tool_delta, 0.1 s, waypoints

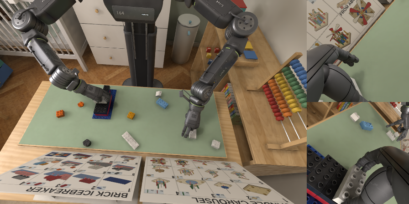R -253 615 381, 0 100 0, 100 0 -3, 57, tips 12 3 105, 20 73 105, 5 73 105, -8 35 48, -18 34 43. L 177 648 251, -1 100 0, 26 0 97, 81, tips 13 11 103, 19 -87 105, 6 -89 105, -8 -34 56, -18 -33 50. Base. Camera 700, 2 86 51, 100 -3 0

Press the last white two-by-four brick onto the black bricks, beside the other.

R500500500500500500485t504544489i498475496m499478495r500500500l501499501 L456491503501499491500t500500500i500499500m500500500r500500500l500500500 B499500500
